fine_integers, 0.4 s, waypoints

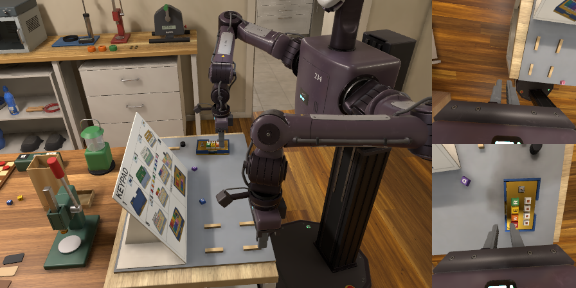R 377 -203 77, 0 0 -100, -23 -97 0, 24. L 449 385 191, 0 0 -100, -18 -98 0, 10. Base. Camera 668 855 800, -20 -81 -56, -96 26 -3
37726,-20331,7659,31202,-3612,63,2412,44927,38472,19112,-31275,2768,-60,960,0,0,0

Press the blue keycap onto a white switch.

45606,-6428,8706,31370,815,55,2573,45040,38632,18973,-31278,2765,-46,980,2,6,3
